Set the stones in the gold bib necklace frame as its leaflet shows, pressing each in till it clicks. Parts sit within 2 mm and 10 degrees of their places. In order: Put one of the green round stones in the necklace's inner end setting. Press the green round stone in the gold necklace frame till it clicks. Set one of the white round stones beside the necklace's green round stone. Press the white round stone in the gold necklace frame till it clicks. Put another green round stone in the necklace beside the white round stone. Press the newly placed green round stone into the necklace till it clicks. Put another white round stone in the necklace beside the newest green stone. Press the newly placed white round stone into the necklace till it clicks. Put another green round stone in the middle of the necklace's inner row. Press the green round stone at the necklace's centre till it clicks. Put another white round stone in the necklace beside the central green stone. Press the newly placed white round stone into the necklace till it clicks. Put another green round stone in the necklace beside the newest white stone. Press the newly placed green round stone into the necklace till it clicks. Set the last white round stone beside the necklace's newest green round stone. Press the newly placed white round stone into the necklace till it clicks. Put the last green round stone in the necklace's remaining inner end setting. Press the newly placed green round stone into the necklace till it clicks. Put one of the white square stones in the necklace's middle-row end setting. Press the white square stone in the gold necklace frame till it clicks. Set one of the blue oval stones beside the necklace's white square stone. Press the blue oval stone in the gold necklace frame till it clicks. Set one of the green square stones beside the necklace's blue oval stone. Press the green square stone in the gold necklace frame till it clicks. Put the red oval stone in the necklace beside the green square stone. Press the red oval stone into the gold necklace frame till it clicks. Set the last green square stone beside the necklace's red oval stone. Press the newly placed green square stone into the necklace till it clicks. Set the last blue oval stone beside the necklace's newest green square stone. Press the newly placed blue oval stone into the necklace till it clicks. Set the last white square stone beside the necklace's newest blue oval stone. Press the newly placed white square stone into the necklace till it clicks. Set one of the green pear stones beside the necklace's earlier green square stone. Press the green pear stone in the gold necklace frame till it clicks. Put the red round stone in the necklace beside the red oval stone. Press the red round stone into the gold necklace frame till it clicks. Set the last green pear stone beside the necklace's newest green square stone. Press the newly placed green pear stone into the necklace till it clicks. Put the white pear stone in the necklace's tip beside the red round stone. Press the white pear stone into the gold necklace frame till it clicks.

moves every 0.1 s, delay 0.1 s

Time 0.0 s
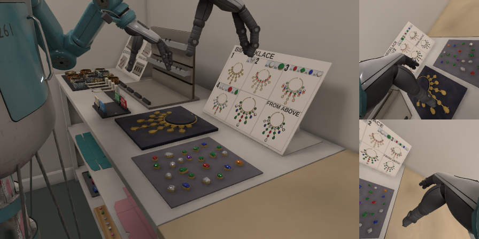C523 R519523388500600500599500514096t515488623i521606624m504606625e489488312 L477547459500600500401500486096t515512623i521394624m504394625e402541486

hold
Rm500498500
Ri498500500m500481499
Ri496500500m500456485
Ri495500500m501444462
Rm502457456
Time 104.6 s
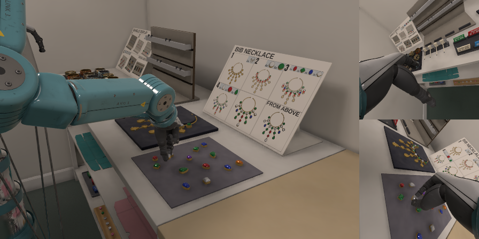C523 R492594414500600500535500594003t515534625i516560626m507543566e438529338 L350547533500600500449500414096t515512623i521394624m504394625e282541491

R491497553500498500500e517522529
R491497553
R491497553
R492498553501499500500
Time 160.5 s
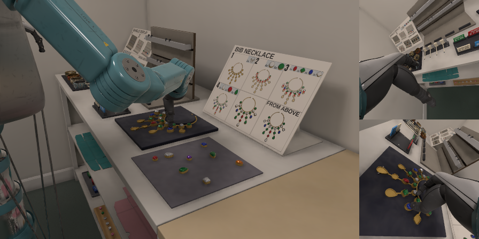C523 R491598473500600500483500598013t515527624i516567625m506543574e470539385 L350547533500600500449500414096t515512623i521394624m504394625e282541491

R501491497500503500500
R506485485500510500500
R510485469500516500500e496493465
R514489460501519500500e493492458
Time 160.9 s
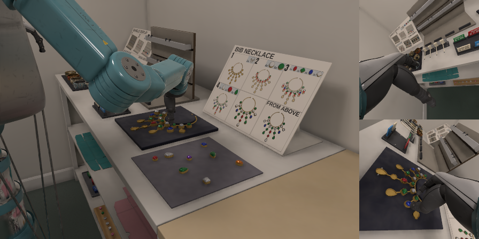C523 R493593468500600500492500600013t515527624i516567625m506543574e471538381 L350547533500600500449500414096t515512623i521394624m504394625e282541491

R515494458500519500500e491491459
R515497458500519500500e488491462
R515498457500519500500e484492464
R515499456500519500500
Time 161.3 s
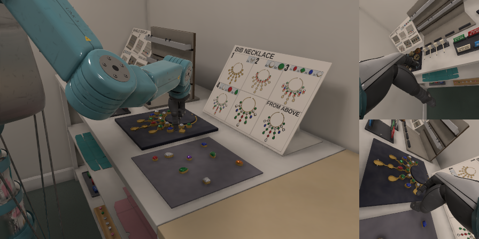C523 R499591450500600500520500598013t515527624i516567625m506543574e466535364 L350547533500600500449500414096t515512623i521394624m504394625e282541491

R515500457500520500500
R515501457499520500500
R515502457499519500500
R515503457499519500500
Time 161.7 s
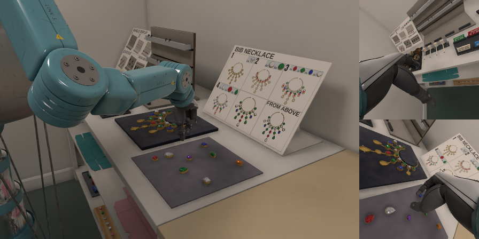C523 R505591432500600501547500588013t515527624i516567625m506543574e457532351 L350547533500600500449500414096t515512623i521394624m504394625e282541491

R515503457500520500500
R515504457500520499500
R515506457499519499500
R514508457499519500500
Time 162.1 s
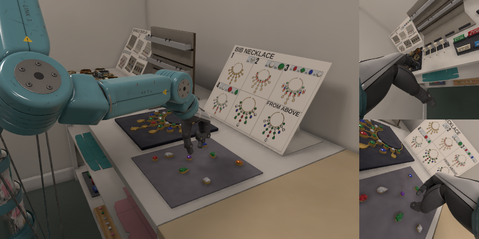C523 R511592413500600501571499571013t515527624i516567625m506543574e447533344 L350547533500600500449500414096t515512623i521394624m504394625e282541491

R514508459499519500500
R511508467499517500500
R508507478500513500500
R505505488500507500500
